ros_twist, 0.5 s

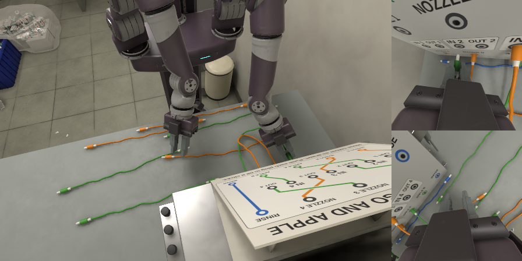R 496 -113 1017, 49 -26 -84, -63 -77 -13, 28. L 589 236 977, 57 39 -72, -1 -88 -48, 15. Base. Camera 779 -108 1625, -48 9 -87, 25 97 -4

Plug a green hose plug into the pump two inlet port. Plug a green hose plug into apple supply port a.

right_twist: {linear: {x: 0.051, y: -0.125, z: 0.044}, angular: {x: -0.19, y: 0.09, z: -0.36}}
right_gripper: {position: 0.028}
left_twist: {linear: {x: 0.000, y: -0.001, z: 0.000}, angular: {x: 0.00, y: 0.00, z: 0.00}}
left_gripper: {position: 0.000}
cmd_vel: {linear: {x: 0.000, y: 0.000}, angular: {z: 0.000}}
